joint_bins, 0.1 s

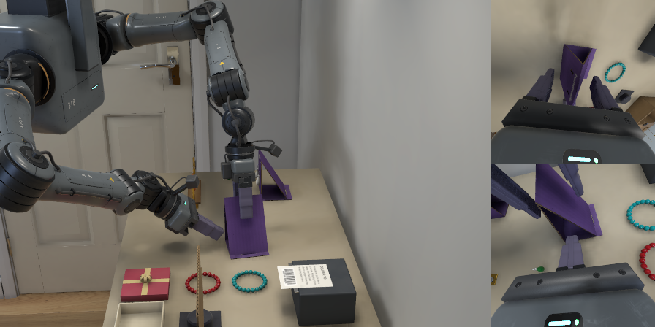R joints 78 61 -121 130 6 -48 -92, 462 -162 38, 73 30 -62, 35 -93 -3, 0. L joints 102 -3 -114 77 -52 13 17, 519 -123 84, 10 -26 -96, 37 -89 28, 70. Torso joints 558. Base. Camera 794 -1386 798, -19 89 -42, 98 20 -1

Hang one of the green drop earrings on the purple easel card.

132 128 138 134 92 123 169 38 133 134 131 137 126 129 126 189 128 128 128 128
